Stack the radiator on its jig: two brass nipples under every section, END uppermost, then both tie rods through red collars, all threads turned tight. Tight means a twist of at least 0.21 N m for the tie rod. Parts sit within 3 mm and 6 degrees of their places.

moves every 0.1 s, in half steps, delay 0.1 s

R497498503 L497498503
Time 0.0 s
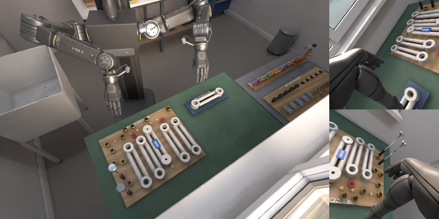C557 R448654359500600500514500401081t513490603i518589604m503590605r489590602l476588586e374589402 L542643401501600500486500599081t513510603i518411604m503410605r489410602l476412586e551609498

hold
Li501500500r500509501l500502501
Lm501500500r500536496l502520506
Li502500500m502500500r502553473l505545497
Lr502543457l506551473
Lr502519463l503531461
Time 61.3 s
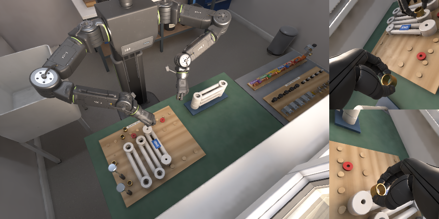C557 R484683352500600500598500482019t513520604i520552605m505551606r491536547l482535543e391615356 L525676390500600499491501600019t513479605i520447606m505448605r492465547l482464543e575609466

R612472574500492500500e617500485 L616478553500484500500
R612472574500492500500e622498492 L616482553500484500500
R612472574500492497500e620494499 L617486554501486499500
R610474576500492497500t501514497i499492498m500493497 L616490556501486499500
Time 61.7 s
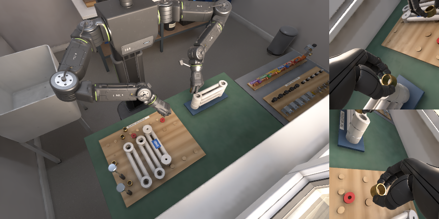C557 R504679365499600500599501486019t513520604i520552605m505551606r491536547l482535543e410615353 L545672399499600499482501598019t513479605i520447606m505448605r492465547l482464543e577607486

R609474574500490497500t501516496m500492496 L614492555500484500500
R609476574500490500500t501517496i498491497 L616496553500484500500
R612476574500490500500 L616498553500484500500
R612478574500492500500e622496543 L616498553500484497500e483504561
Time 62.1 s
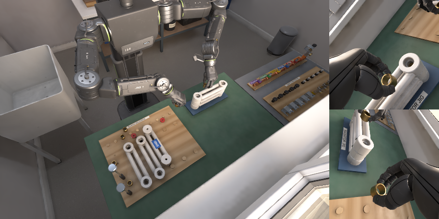C557 R523674377499600500600501492019t513520604i521552606m506551606r491536547l482535543e430615354 L565671409499600500473500596019t513479605i520447606m505448605r492465547l482464543e576608503

R612482574500492497500e615496550 L614496555500484497500e483504553
R607484573500494497500 L610496553500486497500e487504540
R590490562500494497500 L594496546500488500500e489504528
R570492548 L573496534500490500500t500484495r499499499e495502517
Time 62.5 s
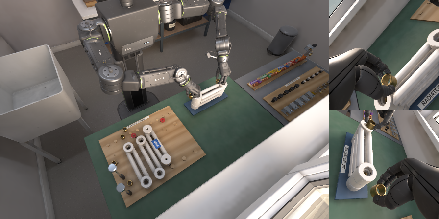C557 R543672390499600500600501496019t513520605i520552605m506551605r491536547l482535543e451614362 L585671418499600500465500594019t513479605i520447606m505448605r492465547l482464543e573609513

R542496529499496499500 L543496519e497500506
hold
Rt502515496i499493498m499493497
R497498500500500497500t501512497i499495498m499494498 L496498501500500497500
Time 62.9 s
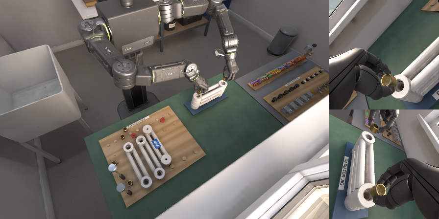C557 R553671396499600500600501499019t513520605i520552605m506551605r491536547l482535543e460614369 L595671422499600500461500592019t512479604i520447605m505448605r491464547l482464543e572609515

Rt501513497
Ri499494498
L499498501
hold
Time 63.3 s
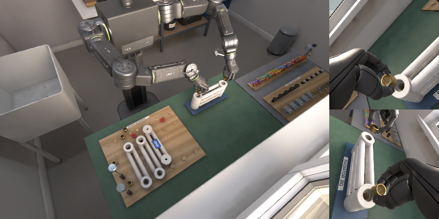C557 R553671396500600500600500499019t513520605i520552605m505551606r491536547l482535543e460614369 L595671422500600500461500592019t512479604i520447605m505448605r491464547l482464543e572609516

L497498500
R493500499
R491500497
hold
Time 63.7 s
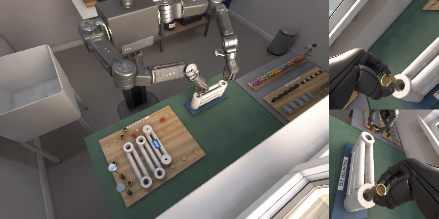C557 R552671396500600500600500499019t513520605i520552605m505551606r491536547l482535543e460614369 L595671422500600500461500592019t512479604i520447605m505448605r491464547l482464543e572609516

R496498499
hold
hold
R500512503 L497512500
R501526504 L497526500t502484496
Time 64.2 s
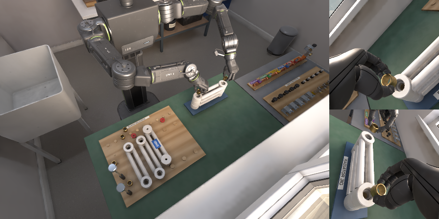C557 R552671396500600500600500499019t513520605i520552605m505551606r491536547l482535543e459615368 L595671422500600500461500592019t512479604i520447605m505448605r491464547l482464543e572609516

R501536504 L497534500
R499534501 L497534500
R496530501 L497530500
R496526501 L496526501
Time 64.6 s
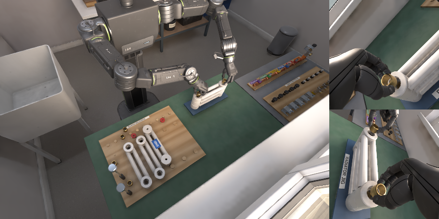C557 R553677396500600500600500499019t513520605i520552605m505551606r491536547l482535543e460618369 L595677422500600500461500592019t512479604i520447605m505448605r491464547l482464543e572610514

R496516501 L496516501
hold
hold
hold
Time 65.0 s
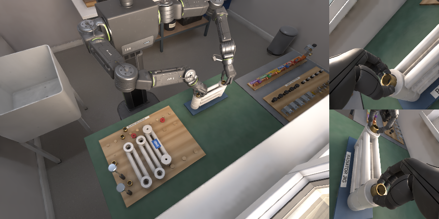C557 R553680396500600500600500499019t513520605i520552605m505551606r491536547l482535543e460620370 L595680422500600500461500592019t512479604i520447605m505448605r491464547l482464543e573610513

hold
hold
hold
L494496500
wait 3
Rt501510498i499495499m500495498 Lt501487497i499507498m500505498
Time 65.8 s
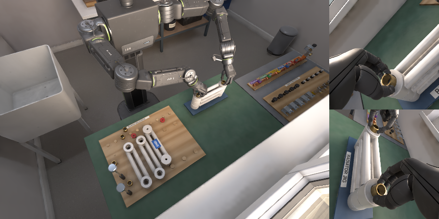C557 R553680396500600500600500499019t513520605i520552605m505551606r491536547l482535543e460620370 L595680422500600500461500592019t512479604i520447605m505448605r491464547l482464543e573610513

R499496501t500504499i500498499m500498499 L497496500t501495499i500503499m500502499
Rt500499500i500501500m500501500 Lt500501500i500499500m500499500
R497492500t500499500m500501500 L497492500t500501500i500499500m500499500
R493472499t500498500i500502500m500502500 L496482501t500501500i500498500m500498500
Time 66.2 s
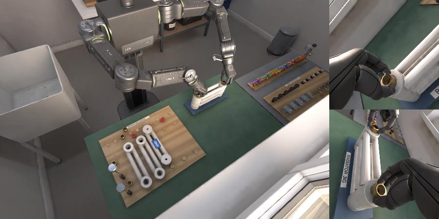C557 R553679396500600500600500499022t513518605i521553605m505552606r491536547l482535543e460620370 L595679422500600500461500592022t512481605i520446606m505446605r491464547l482464543e573610513

R484454496t500498500i500503500m500502500 L494470497t500502500i500498500m500498500
R452456481500504500500t500496500i500506500m500506500r500500501l500500501 L487460485500506500500t500505500i500494500m500494500r500500501l500500501
R417472462500508500500t500492500i500511500m500513500l500498502e431474450 L475456468500512497500t500509500i500489500m500489500r500501503l500502502
R390492450500510500500t500488500i500515500m500517499r500498505l501498503 L464468445500520494500t500513500i500485500m500484500r501503504l501502505e512486456
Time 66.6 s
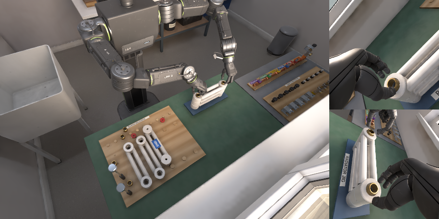C557 R549673395500600500600500498029t513515605i521558606m505557606r491536548l482535543e458617367 L594675421500600500462500593030t512484605i520441606m505442605r491464547l481464543e573610514

R379506444501510501500i499513500m500514499r500499503l500499502 L455484432500524494500t500513500i500485500m500484500r500501504l500501503e517484439
R375514446501512501500t500495500l501499503 L450496422500528494500t500508500m501490500l501502503e520482428
R375520446501514501500t500499500r500500502l500500504 L450500419498530493500r500500502l501501503e518488420
R376522447499514501500 L449502420498530493500r500500502e514488422
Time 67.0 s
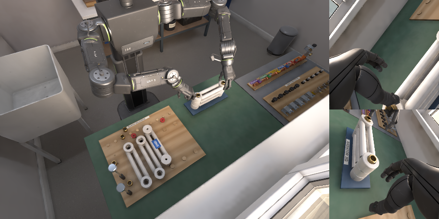C557 R529674385501600500600499491055t512505605i520573606m505573605r492535551l482533547e440615358 L587672409503600500476501597059t512497605i520425606m505425605r491466552l482467548e575607506

R376522447499514501500 L449504420498530493500
R375524446500514503500r500500502 L449510420498528493500r500500502l500500501
R373524444501514501500 L449512420498528493500
R375524446501514501500r500500502 L449516420498528493500
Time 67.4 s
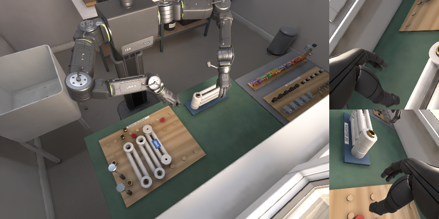C557 R509678376500600500598500483055t512505605i520573606m505573605r492534554l482533550e420616353 L579673395507600498493502600061t512498605i520424606m506425605r492466554l482467550e577606492

R375524446501514501500 L450520422498528493500r500500501
R376524447501512501500e373494519 L452524426498528493500
R377524446499512501500 L455526429498530493500
R377524446499512501500 L456528430498530493500e484510418
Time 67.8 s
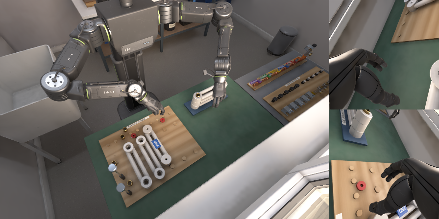C557 R488682367500600500597500475055t512505605i520573606m505573605r492534555l482533550e397617354 L571677382510599497510502599061t512498605i520424606m506425605r492466555l482467550e577607478

R379524447500514500500 L456532430498532493500e477514414
R379524447501514501500 L455534429497532492500
R377524448501512501500 L455538429497532492500
R379522447499512501500 L455540429498530493500
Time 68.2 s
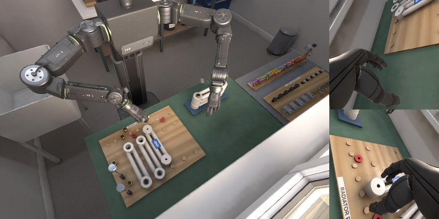C557 R467686357500600500595500468055t512505605i520573606m505573605r492534555l482533550e376616361 L564683369514599494529502596061t512498605i520424606m506425605r492466555l482467550e574609463

R379522447499512501500 L456540430498530493500
R379522447500514500500 L459540433498528493500
R382522450500514500500 L461540437498528493500
R400518457500512500500 L468532450498522493500
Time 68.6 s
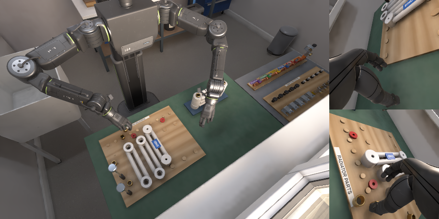C557 R446690348500600500592500461055t512505605i520573606m505573605r492534555l482533550e361615372 L557690357516598491546500589061t512498605i520424606m506425605r492466555l482467550e568617451

R422514466 L477524464499516496500
R453508480499504501500 L488512480
L496506493499504499500
hold
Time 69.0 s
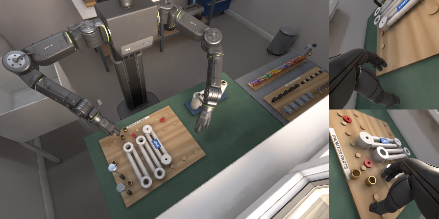C557 R434693342500600500590500457055t512505605i520573606m505573605r492534555l482533550e353614380 L553694350517598490554500584061t512498605i520424606m506425605r492466555l482467550e562623443

hold
hold
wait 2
R501498504 L501498504
R506498506 L503498506
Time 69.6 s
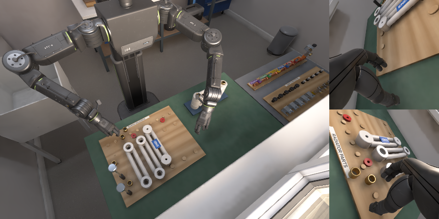C557 R433693342500600500590500457055t512505605i520573606m505573605r492534555l482533550e353614380 L553694350518598489554500584061t512498605i520424606m506425605r492466555l482467550e562623443

hold
hold
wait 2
R500496503 L500496503
R500486503e503486497 L500486503e499486496
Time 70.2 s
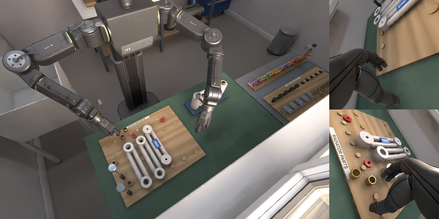C557 R434693342500600500590500457055t512505605i520573606m505573605r492534555l482533550e353614380 L553694350518598489554500584061t512498605i520424606m506425605r492466555l482467550e562623443

R500470503e504470496 L500470503e499468496
R500452503e503454497 L500452503e499454496
R500442503e501448499 L499442504e499448499
R500442503e501446499 L499442504e499448499
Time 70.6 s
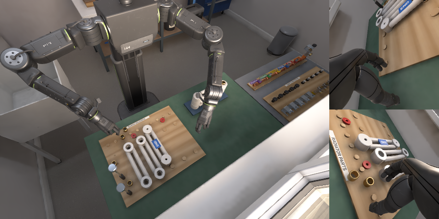C557 R434689342500600500590500457055t512505605i520573606m505573605r492534555l482533550e353610380 L553690350518598489554500584061t512498605i520424606m506425605r492466555l482467550e562619443

R500452503e506450494 L500452503e497454497
Re506466494 L500472503e496472496
hold
R500496503
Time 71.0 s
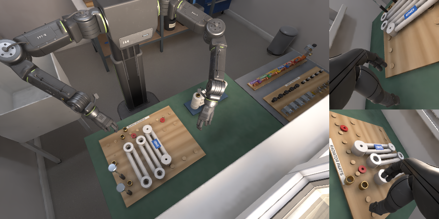C557 R434681342500600500590500457055t512505605i520573606m505573605r492534555l482533550e353601380 L553682350518598489554500584061t512498605i520424606m506425605r492466555l482467550e562610443

hold
R500496503
hold
hold
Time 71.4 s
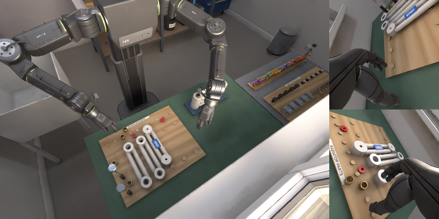C557 R434680342500600500590500457055t512505605i520573606m505573605r492534555l482533550e353601380 L553682350518598489554500584061t512498605i520424606m506425605r492466555l482467550e562610443

B500499497
B501494486
B502486471
B503479455
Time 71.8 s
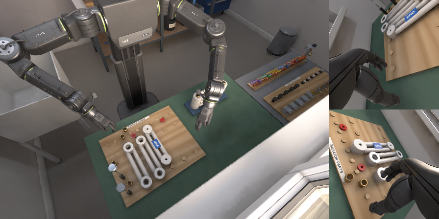C557 R430680342500600500589500454055t512506605i520573606m505573605r492534555l482533550e351601381 L549682347517598488556500583061t512498605i520424606m506425605r492466555l482467550e561610440

B504473443
B504469434
B504468431
B503468431
